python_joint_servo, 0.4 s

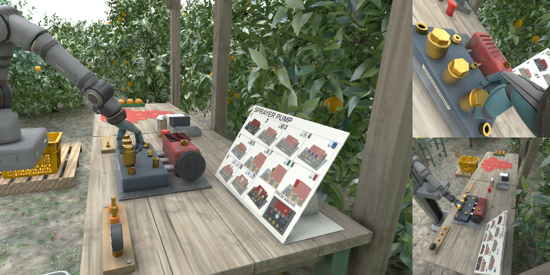R joints 58 31 31 107 15 25 -60, 473 -176 115, -11 -2 -99, 97 23 -12, 36, tips 10 14 104, 21 62 105, 6 64 105. Torso joints 588. Base. Camera 396 -1092 412, 35 90 -27, 93 -36 3
arm.servo_j([1.014, 0.534, 0.540, 1.873, 0.268, 0.442, -1.041])
arm.gripper.move(0.036)
arm.move_thumb(0.010, 0.014, 0.104)
arm.move_index(0.021, 0.062, 0.105)
arm.move_middle(0.006, 0.064, 0.105)
torso.move(0.588)
base.move(0.000, 0.000, 0.000)

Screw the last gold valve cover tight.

arm.servo_j([0.226, 0.387, -0.214, 2.014, 0.130, 0.214, -0.020])
arm.gripper.move(0.020)
arm.move_thumb(0.018, 0.042, 0.097)
arm.move_index(0.019, 0.050, 0.103)
arm.move_middle(0.005, 0.051, 0.101)
